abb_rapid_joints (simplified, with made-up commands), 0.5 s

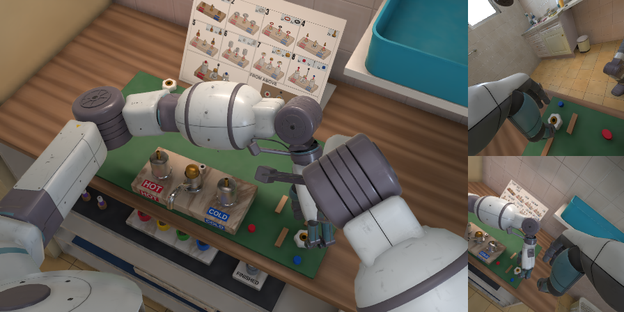R joints 147 45 -73 119 91 -85 49, 620 -53 366, 1 0 -100, 88 47 0, 42, tips 21 27 153, 30 89 155, 5 90 155. L joints 111 38 -68 100 108 -78 -48, 689 27 78, -1 -1 -100, 29 96 -1, 49, tips 21 -23 153, 34 -92 155, 9 -93 154. Torso joints 279. Base. Camera 236 -276 1043, 38 46 -80, 76 -65 -1
T_ROB_R: MoveAbsJ [147.4,45.2,-73.2,118.9,90.9,-85.4,48.8], v10, fine, tool0;
T_ROB_R: g_MoveTo 41.8;
T_ROB_R: Set_thumb [21.4,27.1,153.1];
T_ROB_R: Set_index [30.0,89.0,154.9];
T_ROB_R: Set_middle [5.3,89.6,154.7];
T_ROB_L: MoveAbsJ [111.5,38.1,-68.4,99.6,108.4,-78.5,-48.1], v10, fine, tool0;
T_ROB_L: g_MoveTo 48.9;
T_ROB_L: Set_thumb [21.2,-23.2,152.8];
T_ROB_L: Set_index [33.8,-92.5,154.6];
T_ROB_L: Set_middle [9.4,-92.6,154.1];
Set_torso [278.9];
Set_base [0.0,0.0,0.0];

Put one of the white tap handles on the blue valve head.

T_ROB_R: g_MoveTo 42.0;
T_ROB_R: Set_thumb [22.0,26.9,153.2];
T_ROB_L: MoveAbsJ [110.8,38.1,-68.5,99.5,107.9,-78.1,-48.4], v20, fine, tool0;
T_ROB_L: g_MoveTo 49.4;
T_ROB_L: Set_thumb [21.4,-23.3,152.8];
T_ROB_L: Set_index [34.4,-92.5,154.2];
Set_base [0.1,0.0,0.0];
